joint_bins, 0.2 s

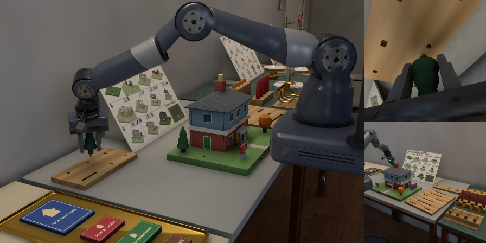R joints -25 79 34 -20 61 81, 697 227 66, 22 -23 -95, 73 69 1, 38. Torso joints 591. Base. Camera -77 1117 509, 44 -85 -30, -89 -45 -1

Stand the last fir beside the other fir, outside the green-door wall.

129 99 178 124 113 147 66 128 128 128 128
